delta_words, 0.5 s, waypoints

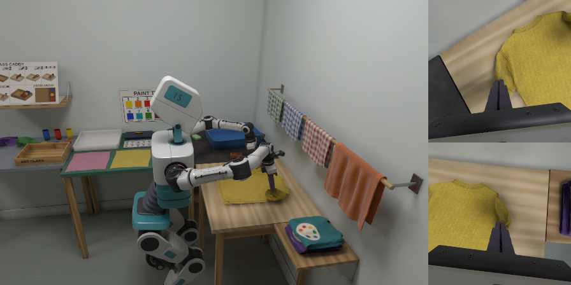R 348 939 1366, 24 97 3, 12 0 -99, 2. L 308 971 1689, 30 95 -7, -24 0 -97, 2. Base. Camera 1024, 1 44 90, 100 -2 0

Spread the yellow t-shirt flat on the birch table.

R right 40 near 60 ccw 12 close 2 L right 15 down 5 away 25 cw 12 close 1 B500500500
